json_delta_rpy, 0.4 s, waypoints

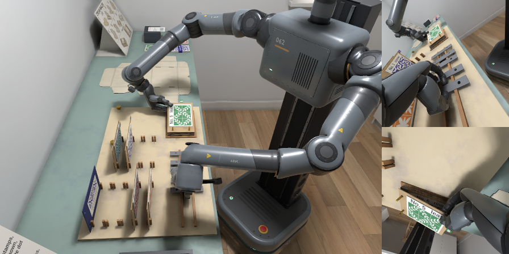R 366 -394 65, -62 77 -13, 1 -16 -99, 0, tips 17 38 123, 24 54 124, 6 53 124, -14 42 57. L 560 -11 19, 0 0 -100, 39 92 0, 7, tips 17 -29 107, 25 -61 109, 6 -44 69, -13 -40 61. Base. Camera 924 459 814, -48 -59 -65, -80 60 3

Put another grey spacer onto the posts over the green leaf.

{"right": {"position": {"x": -0.7, "y": -2.1, "z": 3.1}, "rotation": {"roll": 0.0, "pitch": 0.1, "yaw": 0.0}, "grip": 0.03, "thumb": {"thumb_x": 0.2, "thumb_y": -2.7, "thumb_z": -0.6}, "index": {"index_x": 0.0, "index_y": 2.5, "index_z": -0.7}, "middle": {"middle_x": 0.0, "middle_y": 2.6, "middle_z": -0.4}, "ring": {"ring_x": 0.2, "ring_y": -0.8, "ring_z": 0.5}}, "left": {"position": {"x": -0.1, "y": 1.0, "z": 10.4}, "rotation": {"roll": 0.2, "pitch": -0.1, "yaw": 0.0}, "grip": 0.00, "thumb": {"thumb_x": 0.2, "thumb_y": -4.9, "thumb_z": -1.1}, "index": {"index_x": -1.0, "index_y": 4.9, "index_z": -2.1}, "middle": {"middle_x": 0.0, "middle_y": 0.0, "middle_z": -4.4}, "ring": {"ring_x": 0.0, "ring_y": -1.0, "ring_z": -3.0}}}
